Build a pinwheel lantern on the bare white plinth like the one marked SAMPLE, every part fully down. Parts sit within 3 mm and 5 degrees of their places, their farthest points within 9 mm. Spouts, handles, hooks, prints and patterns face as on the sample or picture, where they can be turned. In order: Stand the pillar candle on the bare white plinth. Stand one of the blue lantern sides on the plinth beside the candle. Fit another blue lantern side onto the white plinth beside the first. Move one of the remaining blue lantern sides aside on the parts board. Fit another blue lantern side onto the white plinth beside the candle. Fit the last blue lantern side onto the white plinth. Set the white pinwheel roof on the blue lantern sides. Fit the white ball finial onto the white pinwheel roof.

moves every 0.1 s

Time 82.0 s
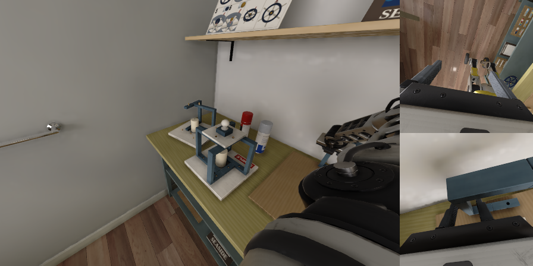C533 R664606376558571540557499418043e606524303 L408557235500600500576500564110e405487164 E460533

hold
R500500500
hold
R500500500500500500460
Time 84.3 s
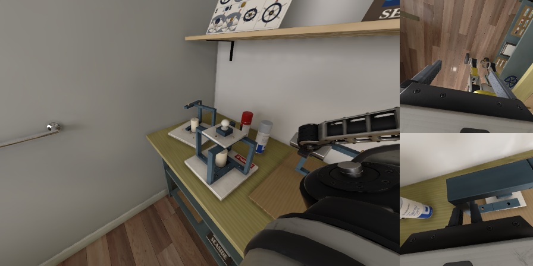C533 R616595358556570543561500420016e611511284 L408557235500600500576500564110e405487165 E460533

R466515488499498500500e499509512
R474515492499498500500
R485512495
R493509497
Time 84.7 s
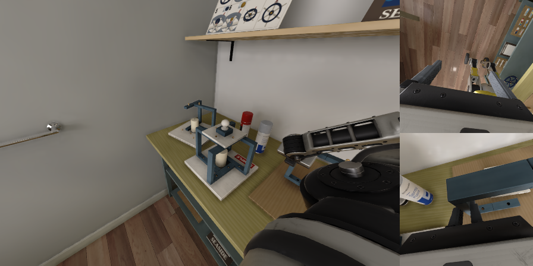C533 R605601354555571544562500422016e610514289 L408557235500600500576500564110e405487164 E460533

R498505499
R500502500
hold
hold
hold
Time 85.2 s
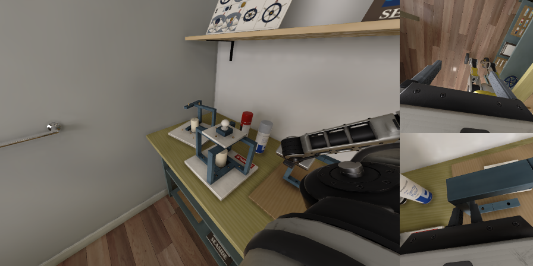C533 R605602354555571544562500422016e610515290 L408557235500600500576500564110e405487164 E460533

R500504500
R500508500
R500509500
R500507500
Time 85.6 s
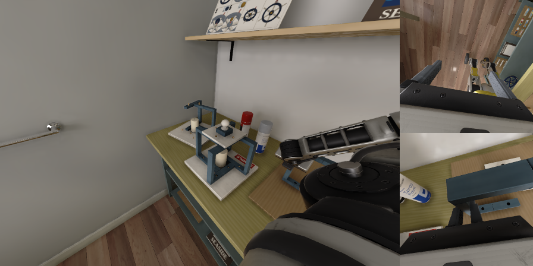C533 R604605354555571544562500422016e610516292 L408557235500600500576500564110e405487164 E460533

R501504500
hold
hold
hold
R499500499500500501530
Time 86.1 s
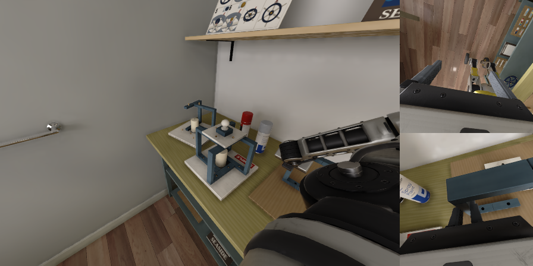C533 R605606354555571544562500422016e609516293 L408557235500600500576500564110e405487164 E460533

hold
R500500500
hold
hold
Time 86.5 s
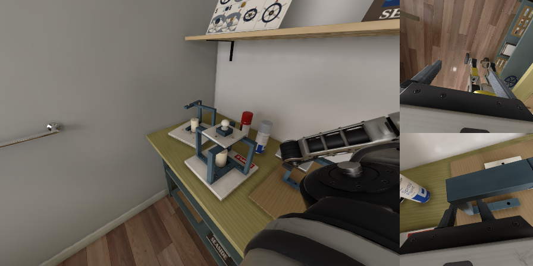C533 R605606354555571544562500422046e609516292 L408557235500600500576500564110e405487164 E460533

hold
hold
hold
hold
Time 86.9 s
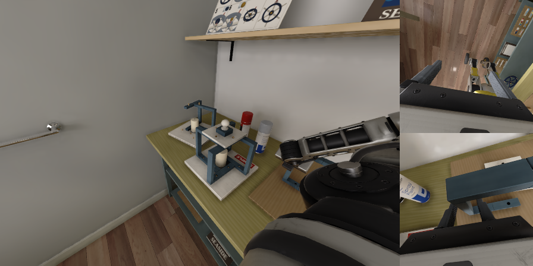C533 R605606354555571544562500422046e609516293 L408557235500600500576500564110e405487164 E460533

hold
hold
hold
hold
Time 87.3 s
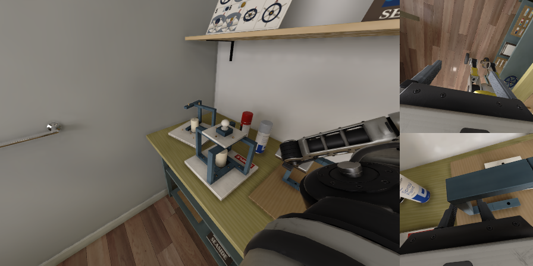C533 R605606354555571544562500422046e610516292 L408557235500600500576500564110e405487164 E460533

hold
hold
hold
hold
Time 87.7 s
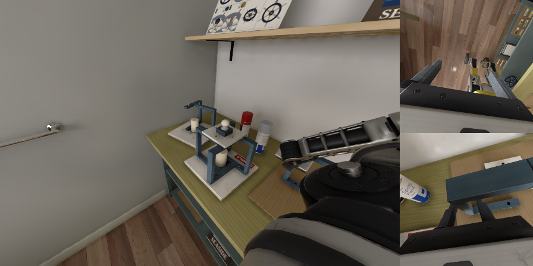C533 R605606354555571544562500422046e610516292 L408557235500600500576500564110e405487164 E460533

R499500500500500500507
R496496497
R492490494
R486480488
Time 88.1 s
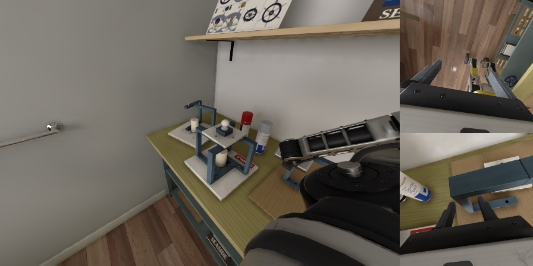C533 R602603352555571544562500422053e610515291 L408557235500600500576500564110e405487164 E460533

R481473482499502500500
R483472479498507502500
R488474479497512504500e504497485
R494477480497516506500
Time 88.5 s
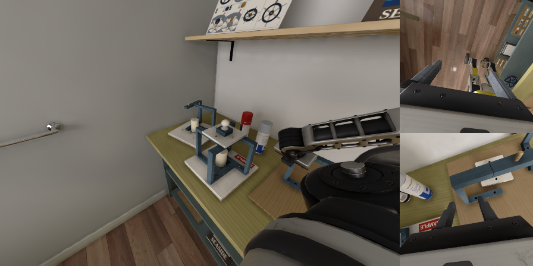C533 R596591343557575535552500415053e611512285 L408557235500600500576500564110e405487165 E460533

R499480481497517506500
R504483482497518506500
R507484483497518506500
R511484484498518506500
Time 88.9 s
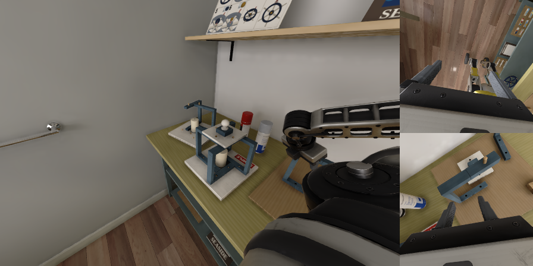C533 R598584336556581517528500404053e612511279 L408557235500600500576500564110e405487164 E460533

R514485485498518506500e503500482
R516487485499518506500
R518488486499518506500
R520489487500518505500
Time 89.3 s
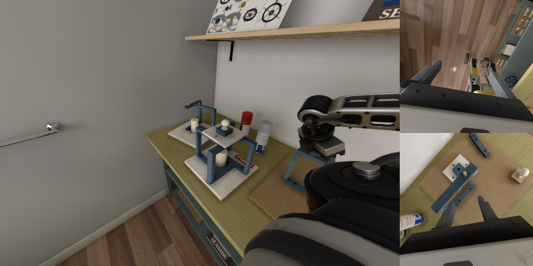C533 R605578329551586501502500400053e613510271 L408557235500600500576500564110e405487164 E460533

R521491488500518505500
R522493487500519505500
R523494488501519505500
R523495489501518504500e501503487
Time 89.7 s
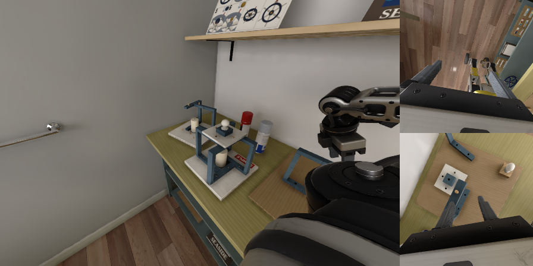C533 R614575324543590489474500403053e613509265 L408557235500600500576500564110e405487164 E460533

R522496489501518504500e501504489
R522498490501518504500e501503491
R521499490502519503500
R521499491502519503500
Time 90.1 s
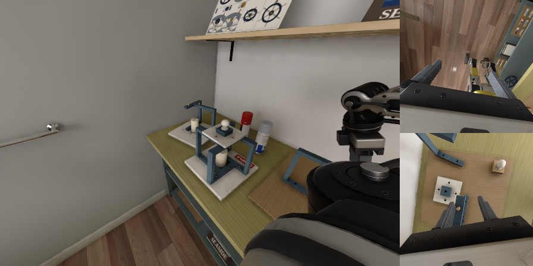C533 R623574320533592480449500414053e613510261 L408557235500600500576500564110e405487164 E460533

R520499491502518503500
R520500492502518503500
R520500492502518502500
R519500493503519502500e501505496
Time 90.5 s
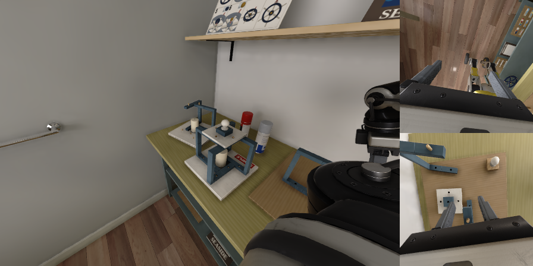C533 R632574316523594475428500431053e613511259 L408557235500600500576500564110e405487164 E460533

R518500493503519502500e502507498
R518501493502519502500
R517501493502518501500
R517501494503518501500
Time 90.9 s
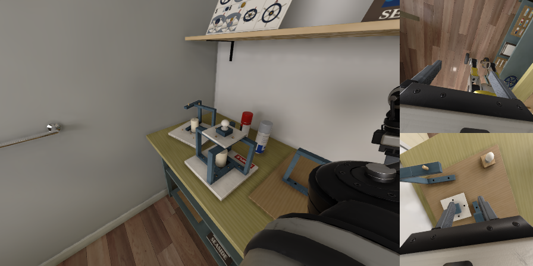C533 R639575313513596474411500454053e614513258 L408558235500600500576500564110e405487164 E460533

R517500494503518501500
R516500494503519501500
R516501495503519501500
R516501495503518501500
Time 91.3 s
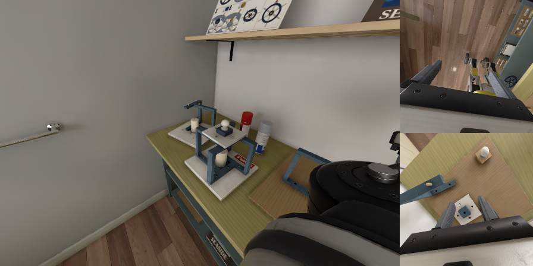C533 R646575311505597475403500477053e614515259 L408558235500600500576500564110e405487164 E460533

R515501495503518500500e501506500
R515500496503519500500e501507501
R515500496503519500500e501506502
R515500496503519499500
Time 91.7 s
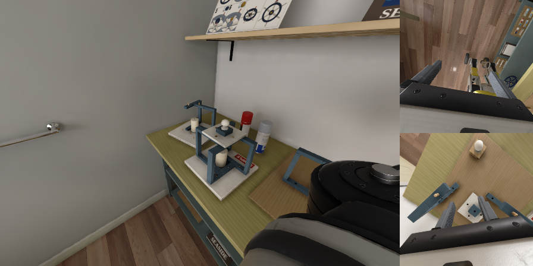C533 R652575309498598479400499505053e615517260 L408557235500600500576500564110e405487164 E460533

R514500496503518499500
R514500496503518499500
R514501496503519499500
R514501496503519499500
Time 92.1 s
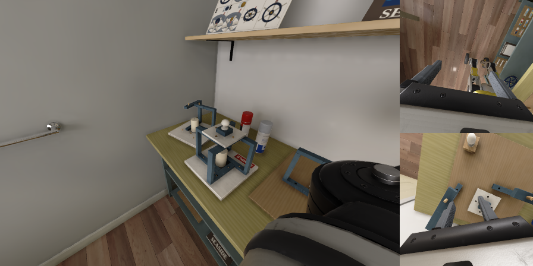C533 R659575307494599485407500536053e615518260 L408557235500600500576500564110e405487164 E460533

R514500496503518498500
R514500497503518498500
R514500497503519498500
R513501497503519498500
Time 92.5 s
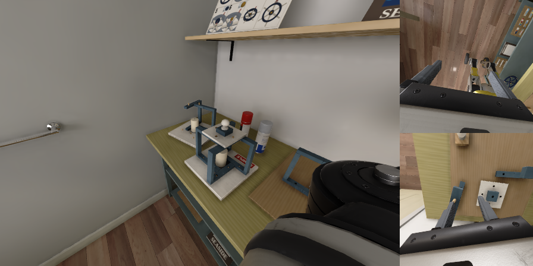C533 R665575306494599491420500560053e616519262 L408557235500600500576500564110e405487164 E460533

R513501496503518497500
R514501496503518497500
R514501496503518497500
R513503497502518497500
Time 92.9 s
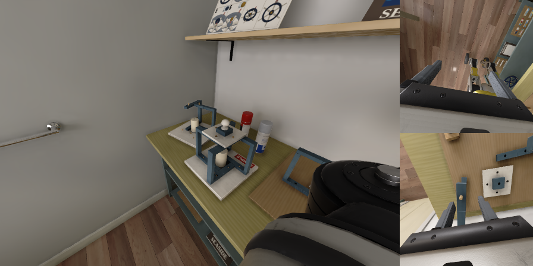C533 R671576304496600497439500579053e616520262 L408557235500600500576500564110e405487164 E460533

R512503497502517497500
R511504498502515497500
R509505498501512498500
R506506498500507499500
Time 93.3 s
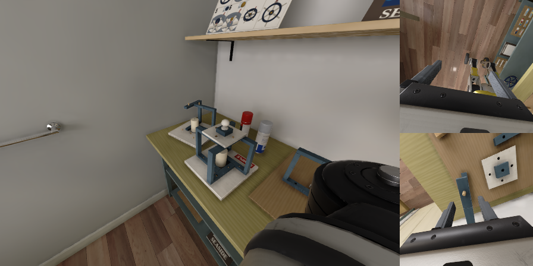C533 R675577303499600500455500589053e616521263 L408557235500600500576500564110e405487164 E460533

R503505499500504499500e501506499
R501503500
hold
hold
R500500500
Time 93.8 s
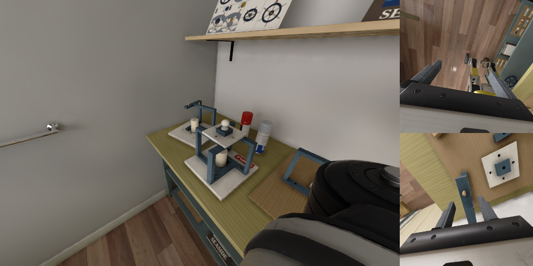C533 R676579303500600500458500591053e616523262 L408557235500600500576500564110e405487164 E460533

hold
hold
R501506500
R501513500
R500521500
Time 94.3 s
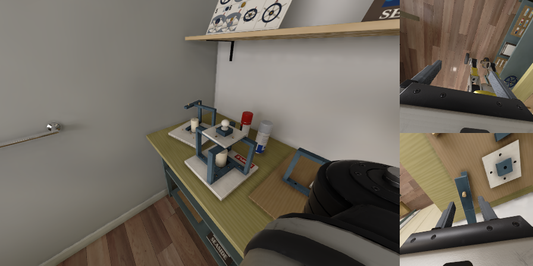C533 R676583303500600500458500591053e616525263 L408557235500600500576500564110e405487164 E460533

R500524500
R500520500
R500513500
R500506499
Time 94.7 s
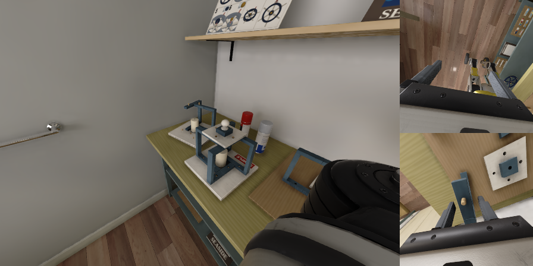C533 R676590303500600500458500591053e617529262 L408557235500600500576500564110e405487164 E460533

hold
R500500500
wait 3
R500500500500500500460
R500500500500500500460
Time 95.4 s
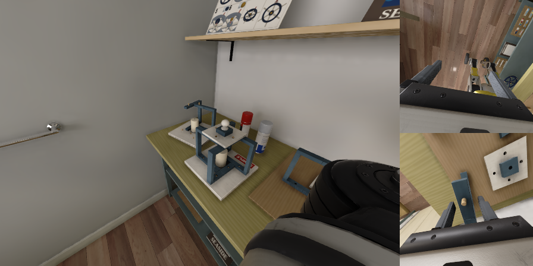C533 R676590303500600500458500591053e617529262 L408557235500600500576500564110e405487164 E460533

R500500500500500500460
R500500500500500500490
R500500500500500500490
R500500500500500500490
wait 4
R499493500500499499500 L501502500500498500500
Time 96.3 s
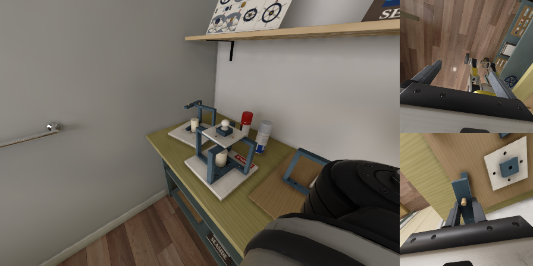C533 R676590303500600500458500591026e617529262 L408557235500600500576500564110e405487164 E460533

R497487501499498499500 L501504501500495500500
R491482504497493498500 L502507501500490500500
R485481508496487497500 L503510502500486500500
R482482511495484496500 L504512503500483500500
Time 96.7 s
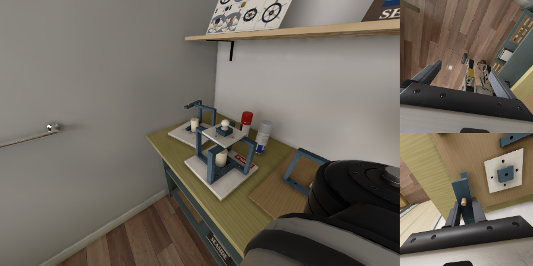C533 R671583305504600495447506584026e616523260 L410561235500600500565500576110e406486166 E460533

R480483511495483496500 L505513503500481500500
R478484512495482495500 L506513503500481500500
R478484512495482495500e497488493 L505513502500481500500
R477484513496482495500e497488495 L505513502501481500500e499498508
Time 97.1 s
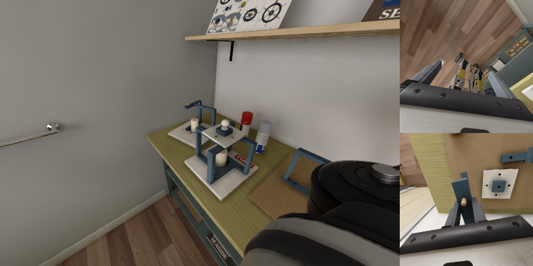C533 R662576311513599490427517567026e615516257 L412567237500600500541501591110e407482171 E460533

R476484514496482495500e496486495 L505513502501482500500e495503507
R475484514497481495500 L504511502500485500500e495503507
R475484514497481495500 L503508502500488500500e495504506
R475484514498482495500 L502505502500491500500e494505502
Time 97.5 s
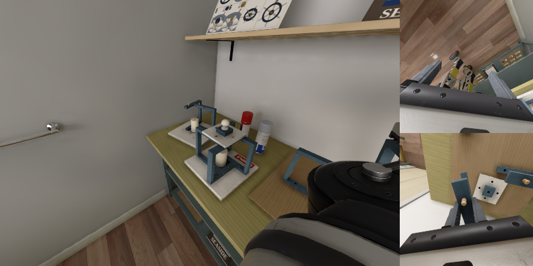C533 R651569316524597490414526543026e613511255 L413571238500600500521500598110e405483174 E460533

R474483514498482495500 L502503501500495500500e494505500
R474483514499481495500 L500502500500498500500
R475483514499481494500
R474484514499482495500e498496497 L500500500
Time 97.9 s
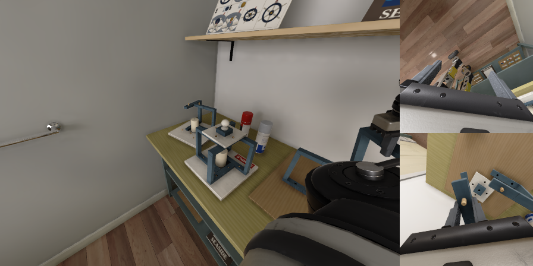C533 R642563322533594495408533521026e611506253 L414571238500600500517500598110e403484174 E460533

R474484513500482495500e501504498
R474484513500481495500e502506497
R474483513500481494500e501504498
R473484513501481495500e502506499
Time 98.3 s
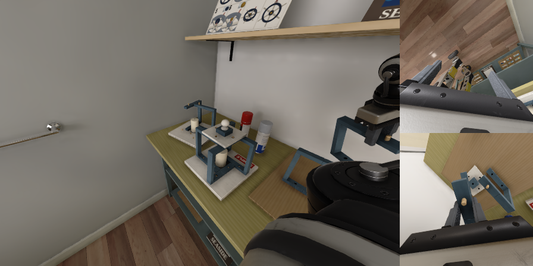C533 R629555328541591507409542491026e611507253 L414571238500600500517500598110e403484174 E460533

R472484512501481495500e505515501
R472484511502482495500e507521505
R472484511502482495500e506517505
R471484511503481495500e502507505
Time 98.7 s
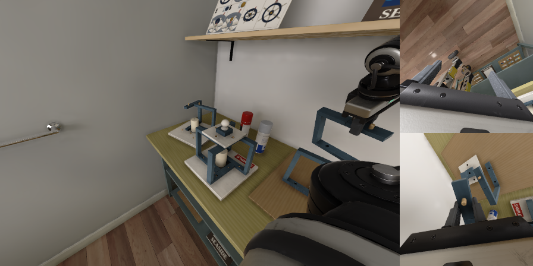C533 R617548333544587521418549468026e613514254 L414571238500600500517500598110e403484174 E460533

R470484511503481494500e501501503
R470484510504482494500
R470484509504482494500
R471485509505482495500e504513507
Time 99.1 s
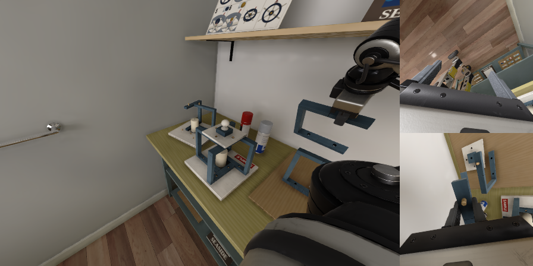C533 R604541337544582538435558451026e614514255 L414572238500600500517500598110e403484174 E460533

R472485508505483495500e505517512
R476487507505486496500e503511509
R480490505504489496500e502504504
R486493503503492498500
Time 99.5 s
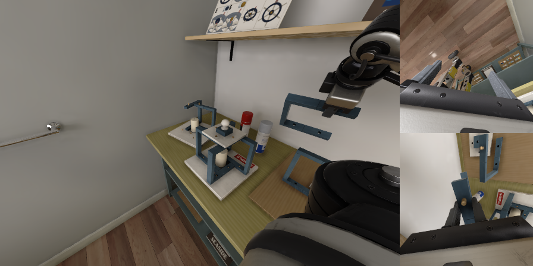C533 R594536340540576551449565443026e615518259 L414571238500600500517500598110e403484174 E460533

R492496503502495499500
R496498502
hold
hold
hold
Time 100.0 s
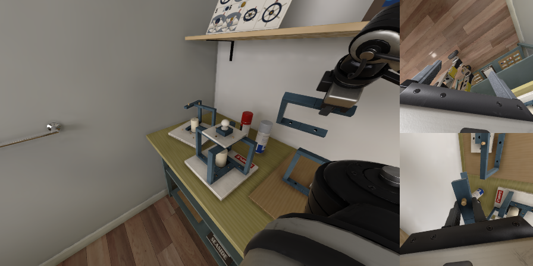C533 R593535340539576553451565442026e615518259 L414571238500600500517500598110e403484174 E460533

hold
R501500500501500500500 B503500500
B509500499
B518500498
R498500501 B527500498
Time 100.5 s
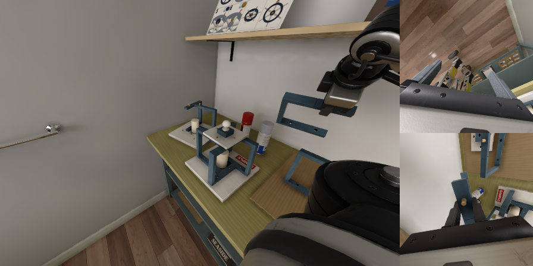C533 R593535340538575553451566443026e615519259 L414571238499600500517500598110e403484174 E460533

B536500497
B544500496
B551500496
B557500496
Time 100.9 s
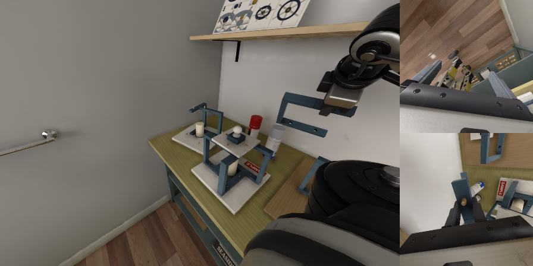C533 R593535340539575553451566443026e615519259 L414571238500600500517500598110e403484174 E460533

B563499495
B567499494
B569500494
B570500494
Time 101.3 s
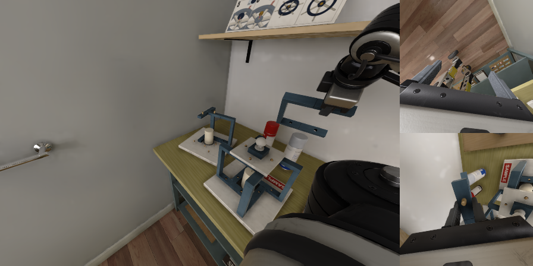C533 R593535340539575553451566443026e613519262 L414571238500600500517500598110e401484177 E460533

B570500494
B569499494
B566499494
B562500495
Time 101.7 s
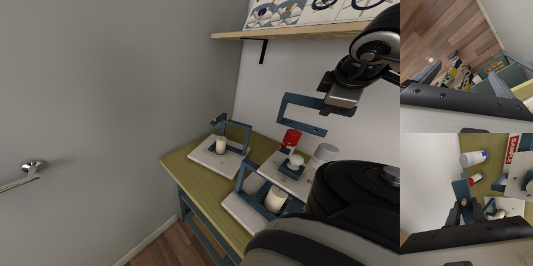C533 R593535340539575553451566443026e615519259 L414571238500600500517500598110e403484174 E460533

B558500495
B552500496
B545500496
B536500497
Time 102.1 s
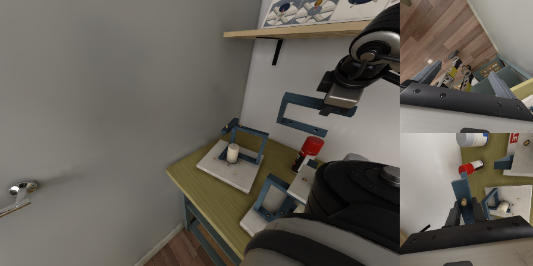C533 R593535340539575553451566443026e616519259 L414571238500600499518501598110e403484174 E460533

B528500497
B519500498
B510500499
B502500496
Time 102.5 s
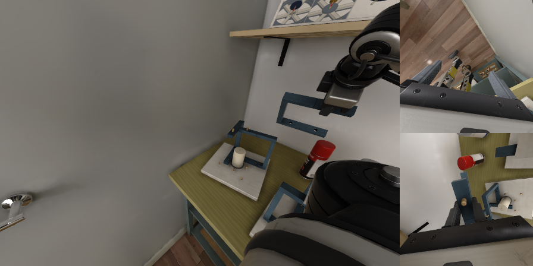C533 R593535340539575553451566443026e616519259 L414571238500600499518501598110e404484174 E460533

B499500487
B499500473
R501500500 L500500501 B500500459
B501500447
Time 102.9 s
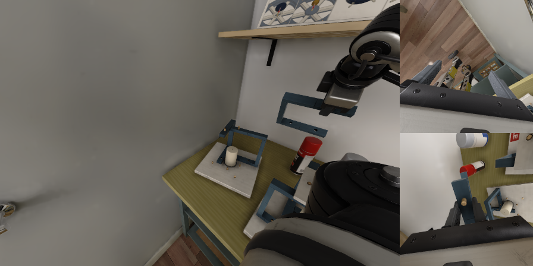C533 R593535340539575553451566443026e615519259 L414571238500600500518500598110e403484174 E460533

B501500438
R501499499 B501500431
L500500501 B500500426
B500500424
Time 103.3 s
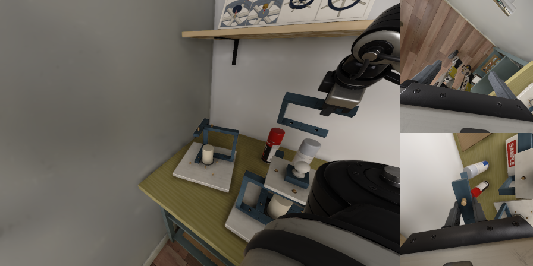C533 R593535340539575553451566443026e616519255 L414571238500600500517500598110e402484177 E460533

B500500424
R500500500 B500500428
B500500435
L500500499 B500500444
